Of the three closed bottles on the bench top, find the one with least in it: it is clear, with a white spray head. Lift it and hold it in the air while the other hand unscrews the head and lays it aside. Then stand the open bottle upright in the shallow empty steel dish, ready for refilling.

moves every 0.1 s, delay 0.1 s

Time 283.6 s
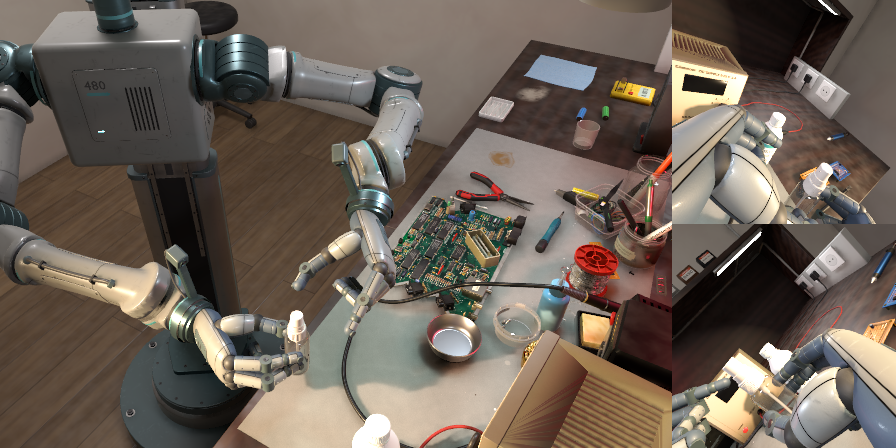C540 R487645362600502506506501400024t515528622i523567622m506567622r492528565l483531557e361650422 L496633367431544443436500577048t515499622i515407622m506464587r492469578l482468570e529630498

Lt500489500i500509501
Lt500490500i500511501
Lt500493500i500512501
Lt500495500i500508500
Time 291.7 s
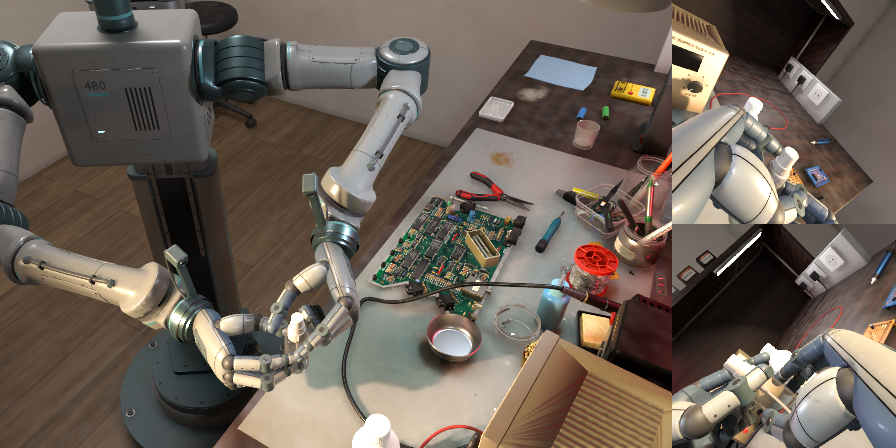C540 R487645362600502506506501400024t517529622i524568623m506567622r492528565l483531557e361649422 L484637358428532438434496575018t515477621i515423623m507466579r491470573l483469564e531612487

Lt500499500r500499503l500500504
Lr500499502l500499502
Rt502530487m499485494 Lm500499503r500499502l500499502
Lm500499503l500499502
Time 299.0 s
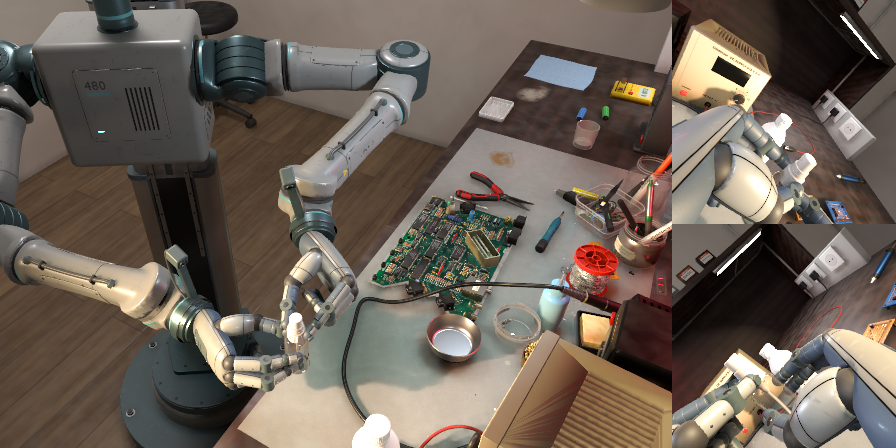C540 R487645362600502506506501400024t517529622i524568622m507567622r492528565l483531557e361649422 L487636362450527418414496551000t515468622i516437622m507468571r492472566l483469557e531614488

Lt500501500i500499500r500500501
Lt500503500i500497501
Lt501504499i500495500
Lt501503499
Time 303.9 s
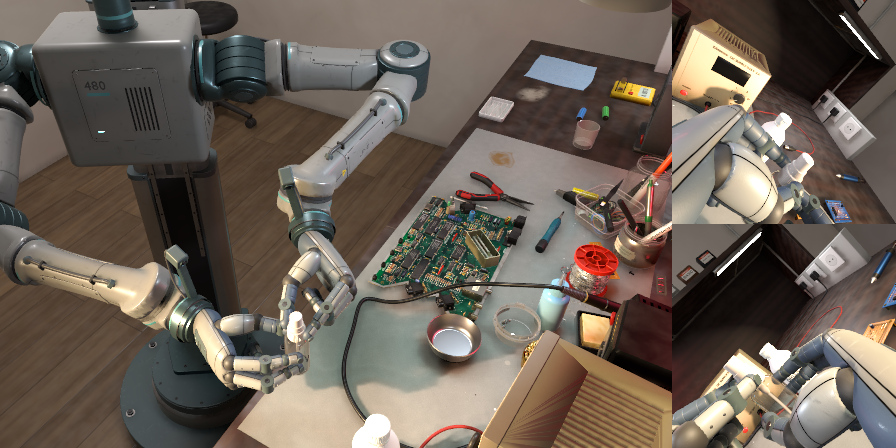C540 R487645362600502506506501400030t515526622i525571623m504570622r491528565l483531556e361650422 L487637362450527418414496551001t516467621i515436622m507467570r492471564l483469556e531614488

Rt500496500i499502500m501502500r500502509l499500506 Lt503480492
Rt499500500i499499500l499501507 Lt502480492i503521494
Rt500501500r500502507l500501507 Li503520494
Rm501499500l500501506
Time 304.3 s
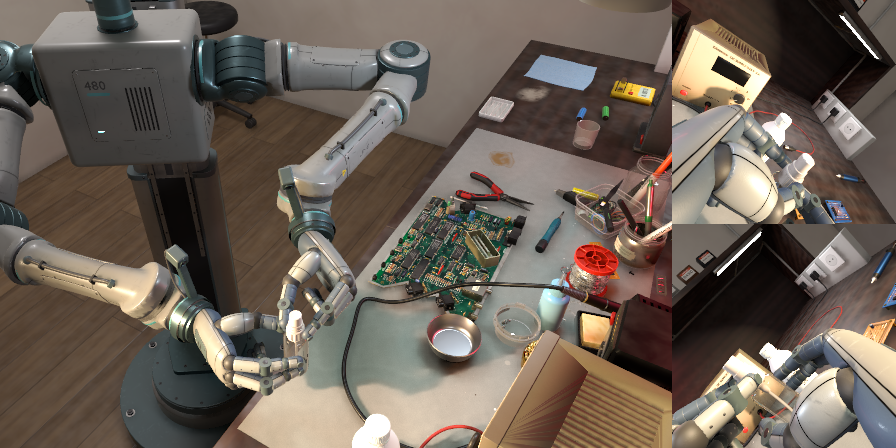C540 R487645362600502506506501400039t515520622i524575623m505574622r492530573l482531562e361650422 L487637362450527418414496551001t516468622i516436622m507467570r492471564l483469556e531614488

R500499500l500501505 Lt501481493
R500496500r500501502l500500504
R500494500m500500501l500500503
R500495500
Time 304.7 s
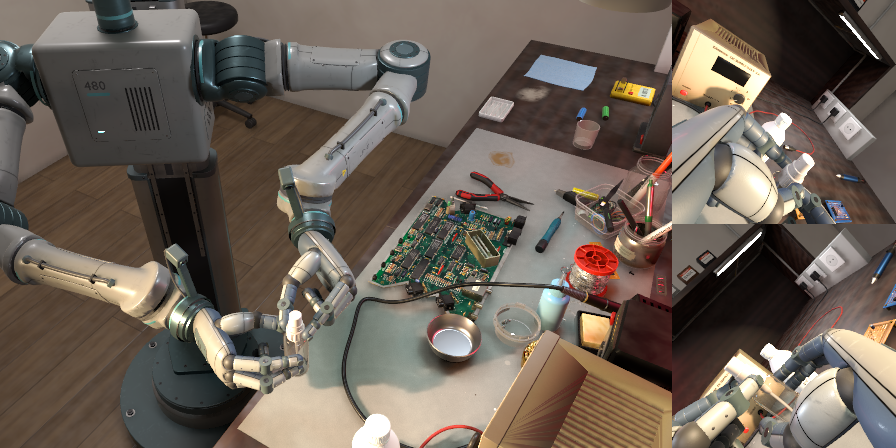C540 R487644362600502506506501400037t515521622i524574623m506573622r492531578l482532570e361648422 L487637362450527418414496551002t515469622i516437622m507467570r492471564l483469556e531614488

R500496500
hold
hold
Lt503480492i502519494
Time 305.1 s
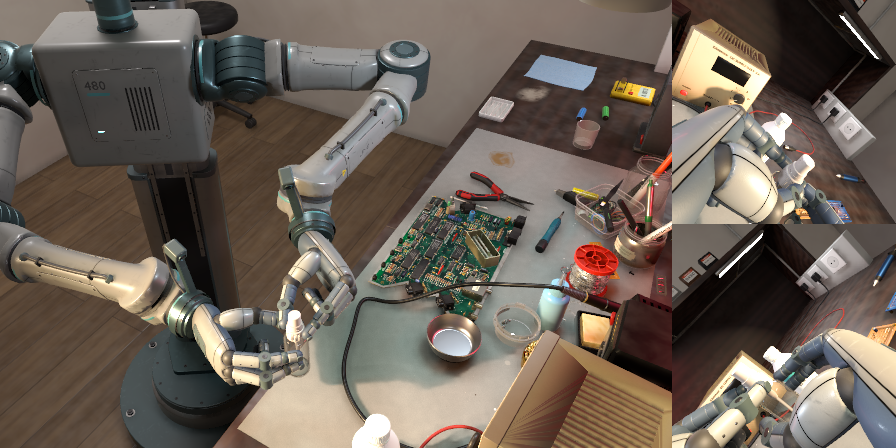C540 R487642362600502506506501400037t515521622i524574623m506574623r492531578l482532570e361648421 L487637362450527418414496551002t515469622i516437622m507467570r492471564l483469556e531614488

hold
Rt500505500i500496500m500494500
R499500499
Rm500494500
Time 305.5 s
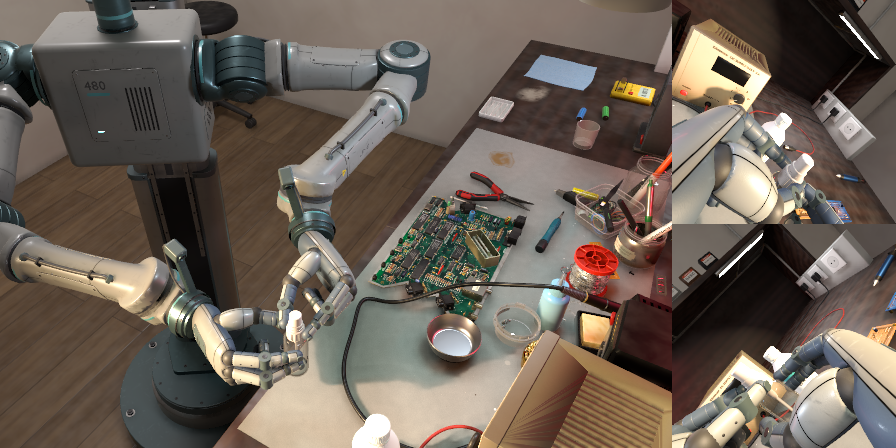C540 R487643362600502506506501400036t515522622i524573623m506573623r492531578l482532570e361648421 L487637362450527418414496551002t515469622i516437622m507467570r492471564l483469556e531614488

Rt500504500i500497500m500494499
Rt500499500i500497500m500499499
Ri500497500
Rt500501499i499500500m500499499
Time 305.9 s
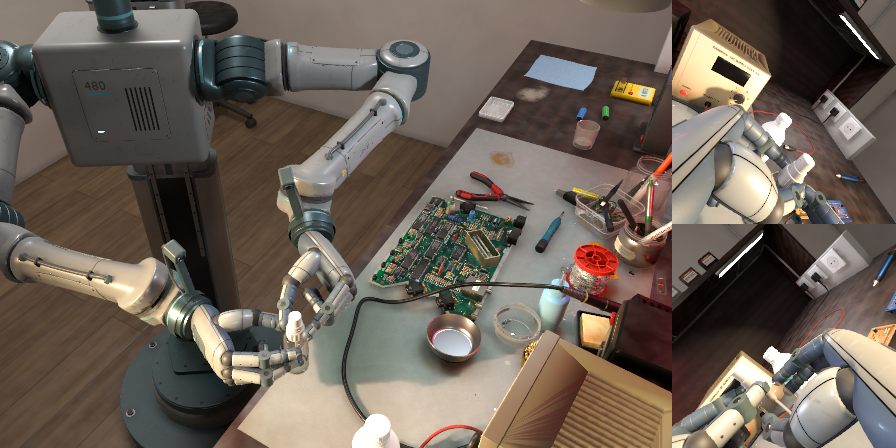C540 R486643361600502506506501400028t515525622i524569623m506568623r492531578l482532570e361648421 L487637362450527418414496551002t516469622i516437622m507467570r492471564l483469556e531614488

Rt501517495i499495499m500491497r500499497l500500499
Rt503531489i498487497m499484495r500499496l501499497
Rt505539482i498480494m499479491l502499496
Rr500499496l502499496
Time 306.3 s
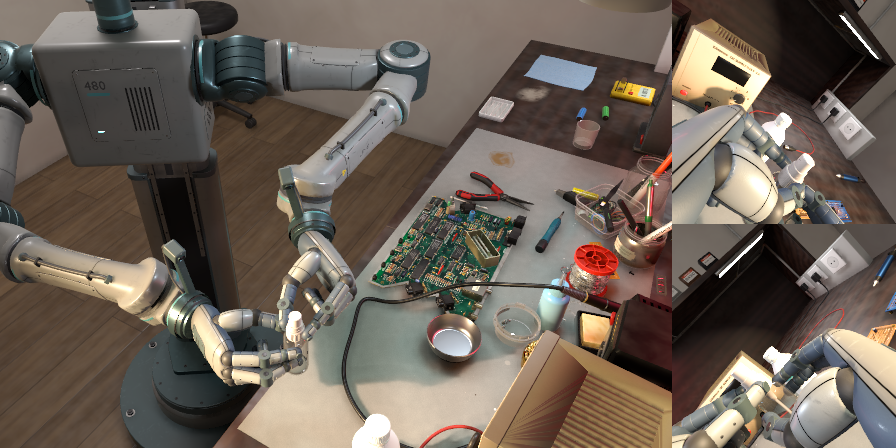C540 R487642361600502506506501400025t515527621i523568623m506567623r492531577l482532569e361648421 L487637362450527418414496551002t516469622i516437622m507467570r492471564l483469556e531614488

Ri498480494m499478490r500499496l502500496
Rt504537482r500499496l501499496
Rr500499496l501499496
Rr500499496l501499496
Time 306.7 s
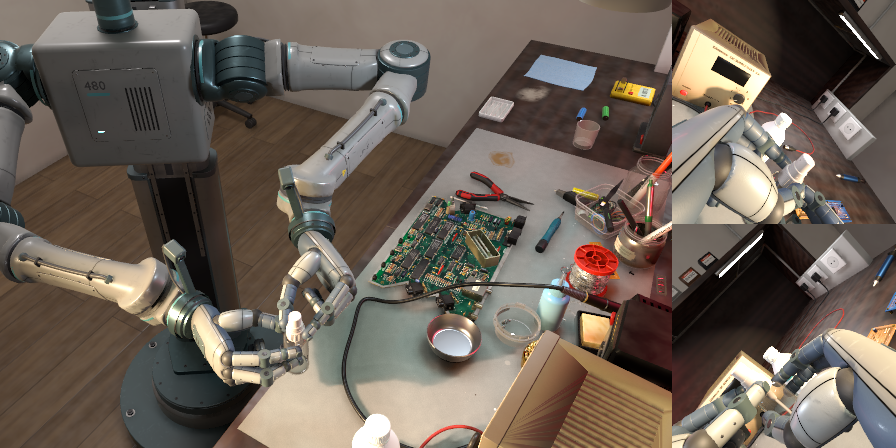C540 R487643361600502506506501400024t515527622i524566623m505566623r492530572l484531563e361648421 L487637362450527418414496551002t516469622i516437622m507467570r492471564l483469556e531614488

Ri497481494r500499496
Rt504537481r500499496l500500498
Rr500499496l500501498
hold
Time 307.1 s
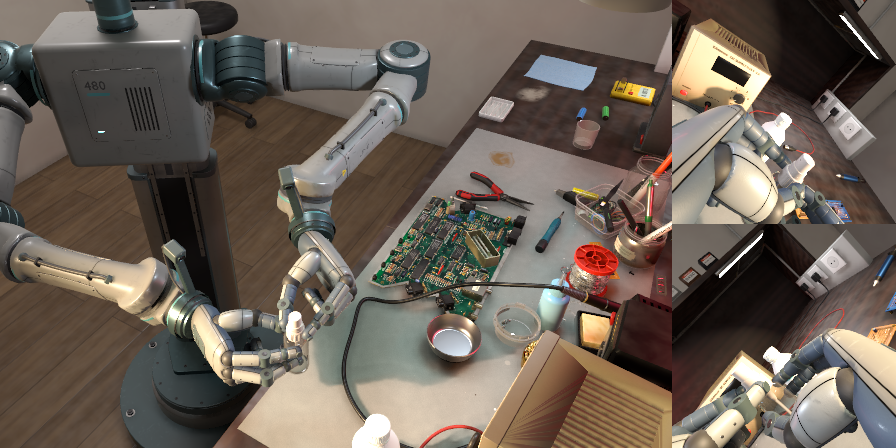C540 R487642361600502506506501400024t515527622i523567622m505566623r492528568l484530559e361648421 L487637362450527418414496551002t516469622i515436622m507467570r492471564l483469556e531614488

Rr500500496l500501499
hold
hold
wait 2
Rr499501498l501500500 Lt501490497i501510498r500500499
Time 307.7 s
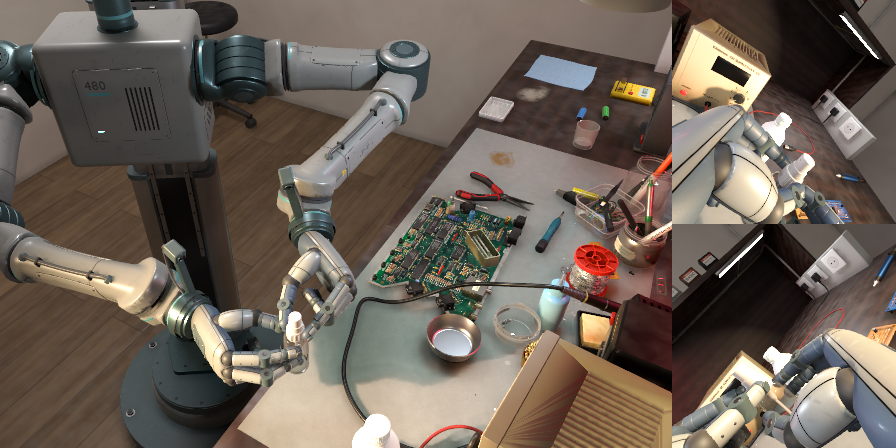C540 R487642361600502506506501400024t515528622i523567622m505566623r492528565l483531557e361648421 L487637362450527418414496551002t516469622i515436622m507467570r492471564l483469556e531614488

Lt501500500i500501500r499500500l499500500
Lt500502500i500498500r499500500l500500499
Lr500500499l501500500
Lr501500500l501500500
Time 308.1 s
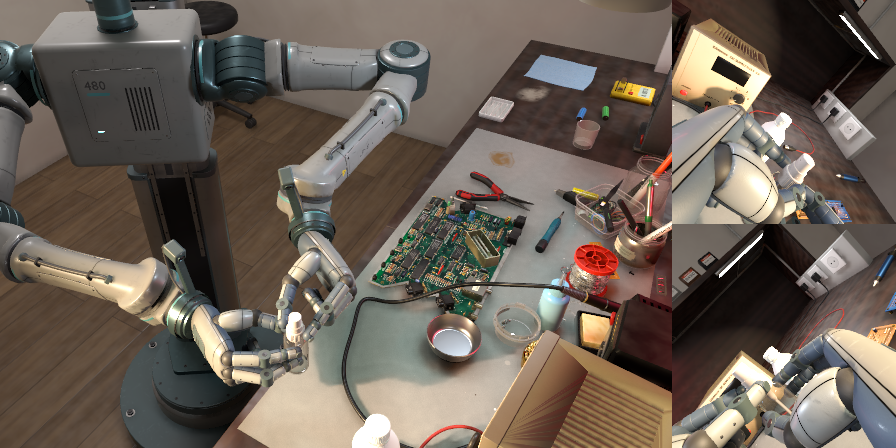C540 R486643361600502506506501400024t515528622i523567622m505566623r492529565l483531557e361648421 L487637362450527418414496551005t516471622i515434623m507467570r492471564l483469556e531614488

hold
hold
hold
hold
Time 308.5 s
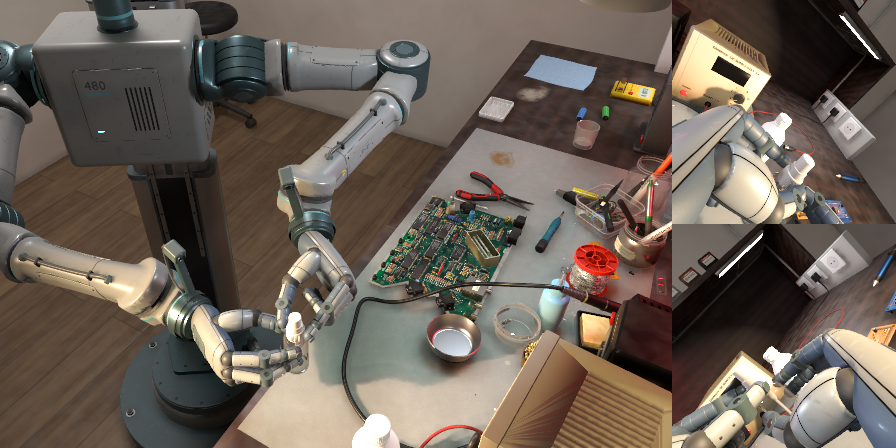C540 R486643361600502506506501400024t515528622i523567622m505566623r492529565l483531557e361648421 L487637362450527418414496551005t516471622i515434623m507467570r493471564l483469556e531614488

hold
hold
hold
Rt503537481r500500498
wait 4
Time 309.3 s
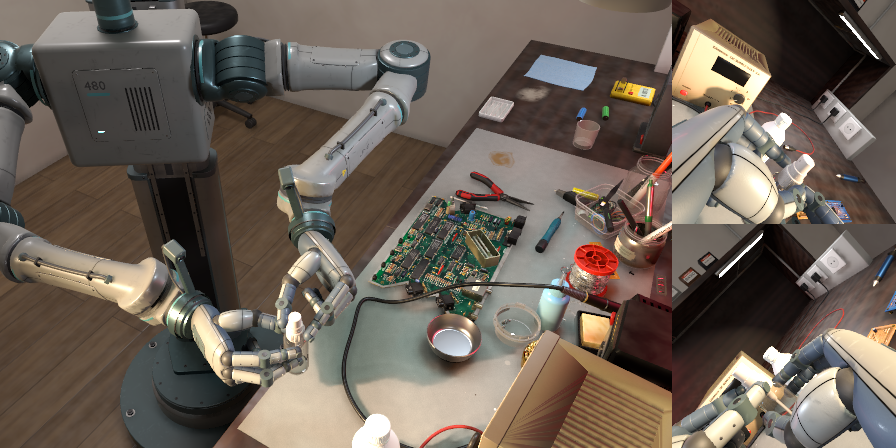C540 R486643361600502506506501400024t515528622i523567622m505566623r492529564l483531557e361648421 L487637362450527418414496551005t516471622i515434623m507467570r493471564l483469556e531614488

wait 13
Lt500499500
hold
hold
hold
Rt503537482
hold
Lt500499499
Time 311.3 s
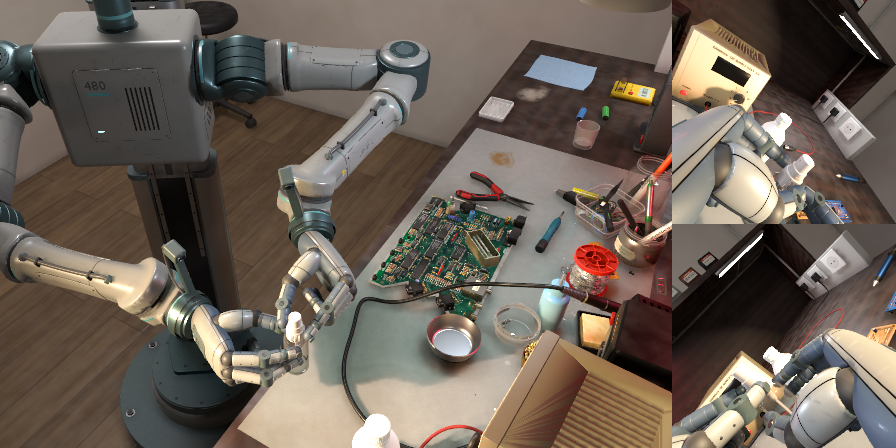C540 R486643361600502506506501400024t514528622i523567622m505566623r492529564l483531557e361648421 L487637362450527418414496551005t516471622i515434623m507467570r493471564l483469556e531614488

hold
hold
hold
hold
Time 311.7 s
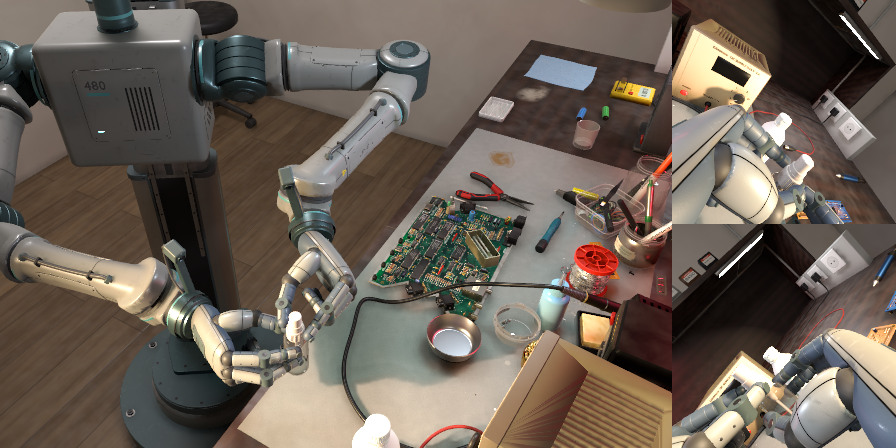C540 R486642361600502506506501400024t514528622i523567622m505566623r492529564l483531557e361648421 L487637362450527418414496551005t516471621i515434623m507467570r493471564l483469556e531614488

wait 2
L499500499
Lt501499500
L500500499
hold
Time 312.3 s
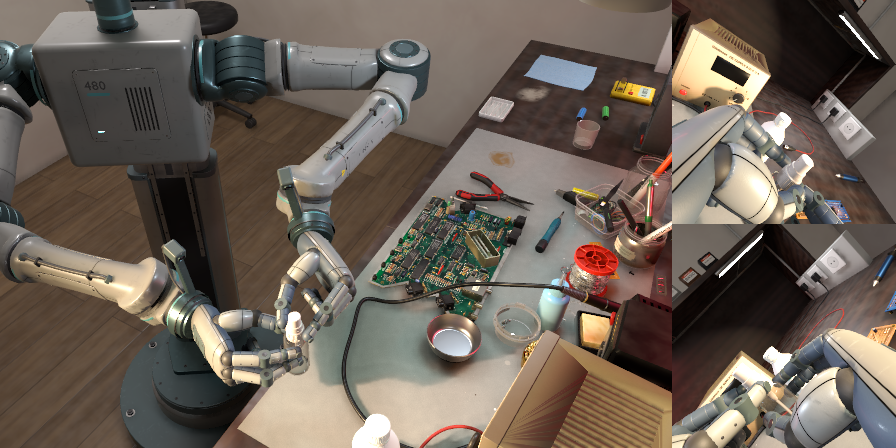C540 R486642361600502506506501400024t514528622i523567622m505566623r492529564l483531557e361648421 L487637362450527418414496551005t516471621i515434623m507467570r493471564l483469556e531613488

Li500501499
hold
Lt501501500i500498499
L499500499i500497500
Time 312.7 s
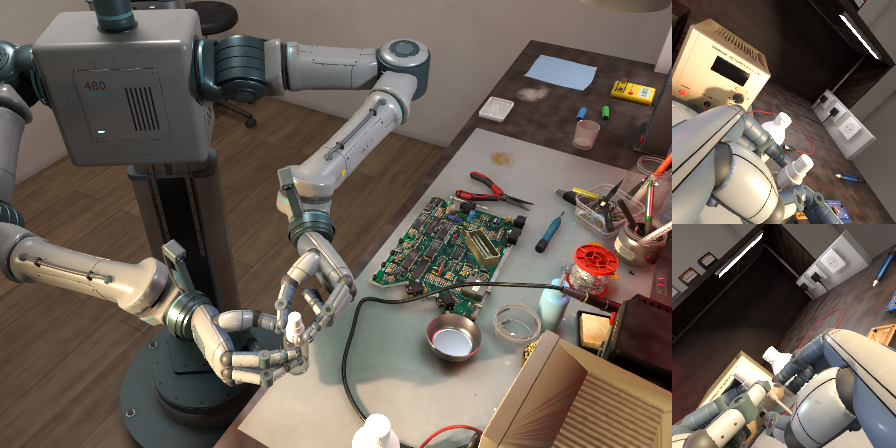C540 R486643361600502506506501400024t514528622i523567622m505566623r492529564l483531557e361648421 L487637362450527418414496551005t516471621i515434622m507467570r493471564l483469556e531613488

Rm500478489
Lt500501500i500501500
Lt499503500i500501500m500498505r499499506l500500506
L499500500i500500501m500499510r499499507l500501508
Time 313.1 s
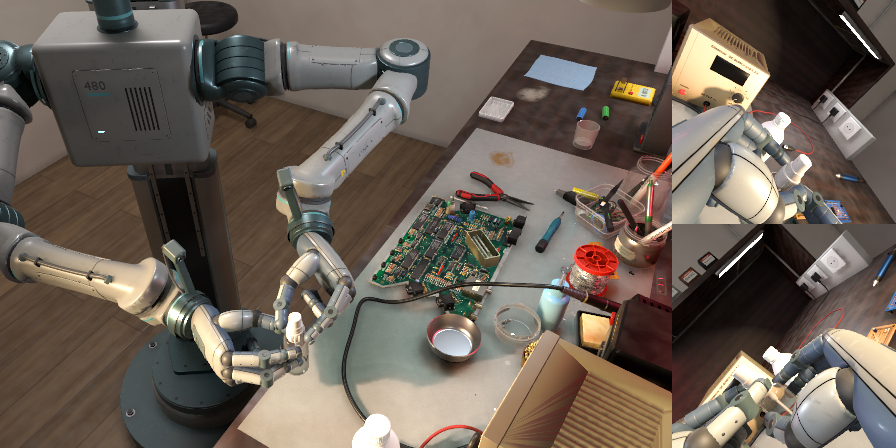C540 R486643361600502506506501400023t514528622i523567622m503566623r492529564l483531557e361648421 L487637361450527418414496551007t516472622i516432622m507467570r493471564l483469556e531613487

Li500498501m500500510r499500505l500500507
Lm499498509r500500506l499499509
Lm499497505r500500505
L501501500m499497505r500499503
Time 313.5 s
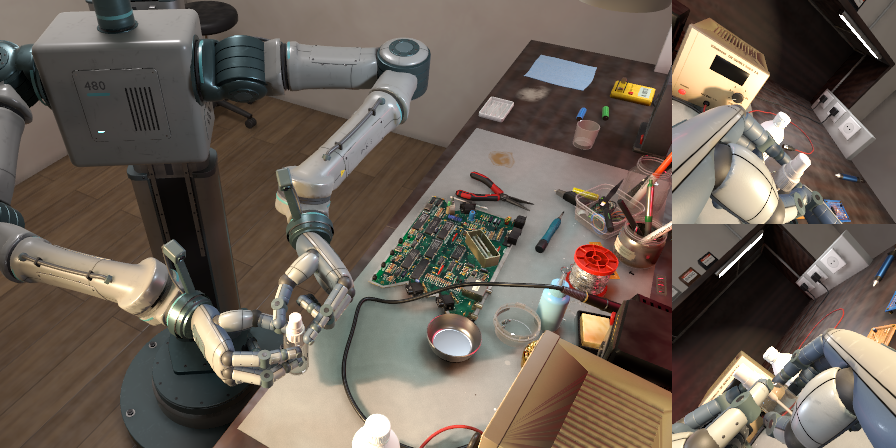C540 R486643361600502506506501400024t514528622i523567622m503566623r492529564l483531557e361648421 L486637361450527418414496551011t516475622i516431623m507466581r492471573l482469565e531613487

L501502500i499499500m500499505r500499502
Lr499499502l500499502
Lm500500502
Ll501499502
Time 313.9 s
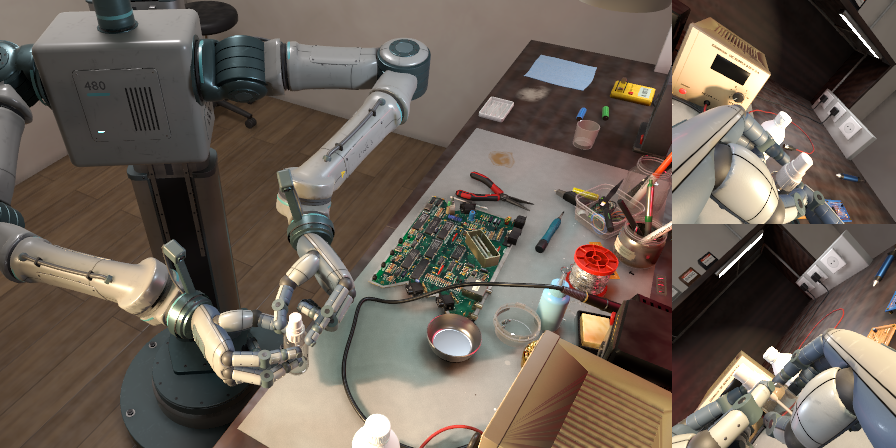C540 R486643361600502506506501400024t514528622i523567622m503566623r492529564l483531557e361648421 L487637361450527418414496551013t516475622i515430623m506464587r491469577l481468569e531613487

Lr500499501
Rm502477489
Lt499496500i501508499
hold
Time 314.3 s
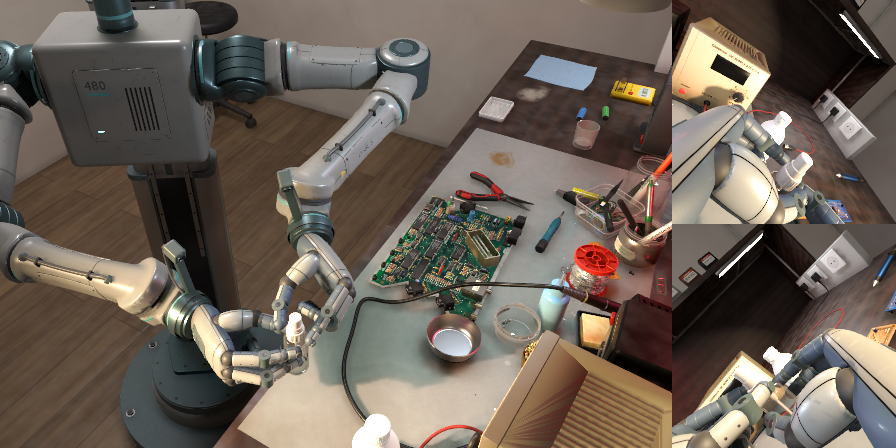C540 R486643361600502506506501400023t514528622i523567622m502566623r492529564l483531557e361648421 L487637361450527418414496551013t516475622i515430623m506464587r491468579l482468570e531613487

Li501506499
Lt500497500i500497500
Lt500501500i500498500
Lt502487496i502513497m500501498r500501497l501500498
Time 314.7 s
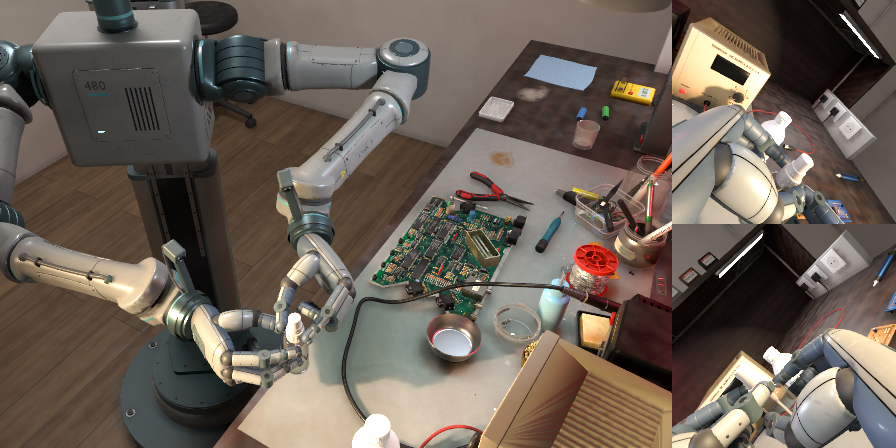C540 R486642361600502506506501400023t514527622i523567622m502565623r492529564l483531557e361648421 L487637361450527418414496551007t515471622i515434622m506464587r491468579l482468570e531613487

Lt503473488i504529491m500502496r500501496l501501496
Lt505464481i507538484m500502496r500501496
Rt503537482m503477488 Lm500502496r500501496l502501496
L501499500m501502496r500501496l502500496
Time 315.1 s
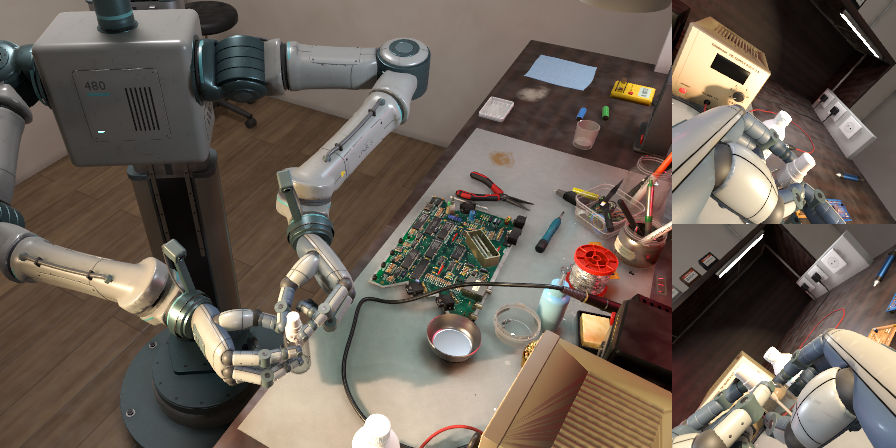C540 R487642362600502506506501400024t513527622i523566622m502566623r492529564l483531557e361648421 L486637361450527418414496551001t515469621i523439622m506466583r491469575l482468567e531613487

Lt507466482m501502496r500501496l502500496
Ri498482495m499478489 Lt509466482i505534485m501501496r500501496l501501496
Lm500501496r500501496l500501496
Lm500501496r500501496l500501496
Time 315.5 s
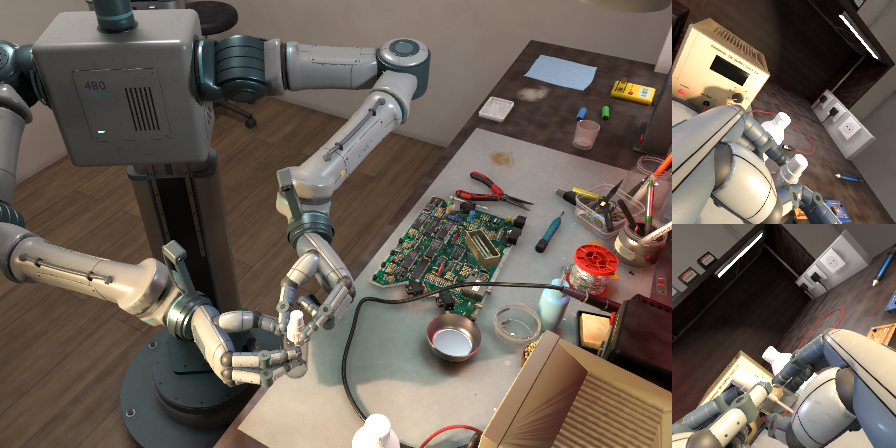C540 R487643361600502506506501400023t512527622i523566622m506566623r492529564l483531557e361648421 L487637361450527418414496551001t513468621i516438622m507467579r492470572l484469562e531613487

Rt506537482m502476488 Lt508467482i506535484m500501496r500501496
Lm500501496r500501496l500500498
Lr500500496
Rt506537482m495480491 Lm500500497r500500496l500499499
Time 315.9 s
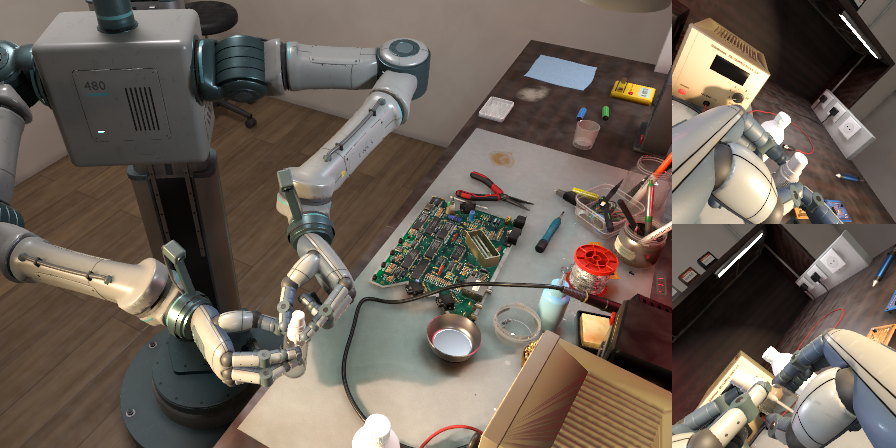C540 R486643361600502506506502400023t512527622i523565623m510566623r492529564l483531557e361648421 L487637361450527418414496551000t515468621i516438622m507468574r492472568l483470558e531613487

hold
Rt508537481m495479490
Rm498477489 L500501500m500499498r500499497
hold
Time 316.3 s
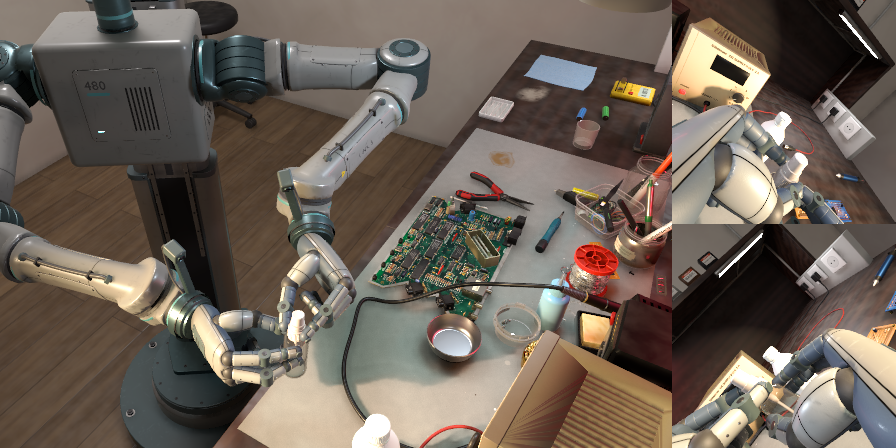C540 R486643361600502506506501400023t511528622i523566623m506566623r492529564l483531557e361647421 L487637361450527418414496551000t515468621i516438622m507468572r492472565l483469556e531613487

hold
Rt509539481m505477488
hold
Rt506534485i499487496m506481490 Lt503483493i503519494r500500499
